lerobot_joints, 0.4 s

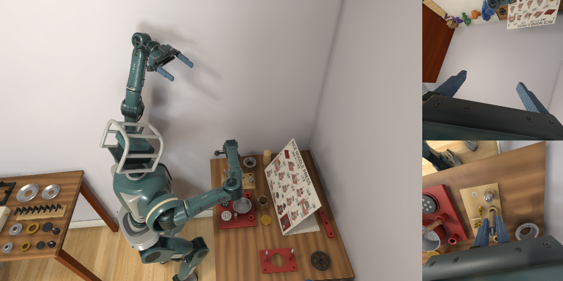R joints 93 15 -101 77 -85 81 -88, 517 -38 878, 1 0 -100, 51 86 0, 15. L joints 165 -13 128 25 113 106 155, 347 19 1596, 33 -86 -39, 91 40 -10, 110. Torso joints 342. Base. Camera -5 -880 2212, 30 61 -73, 84 -53 -10
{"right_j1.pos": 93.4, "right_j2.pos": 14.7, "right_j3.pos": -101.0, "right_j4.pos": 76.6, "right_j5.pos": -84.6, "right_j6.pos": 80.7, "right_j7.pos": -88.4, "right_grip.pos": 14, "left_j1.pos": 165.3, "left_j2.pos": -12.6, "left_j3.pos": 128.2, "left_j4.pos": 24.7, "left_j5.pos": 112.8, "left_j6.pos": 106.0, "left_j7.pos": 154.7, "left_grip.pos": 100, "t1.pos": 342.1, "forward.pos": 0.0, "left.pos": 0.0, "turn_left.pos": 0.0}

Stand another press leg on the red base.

{"right_j1.pos": 97.9, "right_j2.pos": 25.9, "right_j3.pos": -99.7, "right_j4.pos": 85.4, "right_j5.pos": -82.6, "right_j6.pos": 84.3, "right_j7.pos": -91.1, "right_grip.pos": 0, "left_j1.pos": 165.5, "left_j2.pos": -12.7, "left_j3.pos": 128.1, "left_j4.pos": 25.1, "left_j5.pos": 112.7, "left_j6.pos": 106.1, "left_j7.pos": 154.5, "left_grip.pos": 100, "t1.pos": 342.3, "forward.pos": 0.0, "left.pos": 0.0, "turn_left.pos": 0.0}
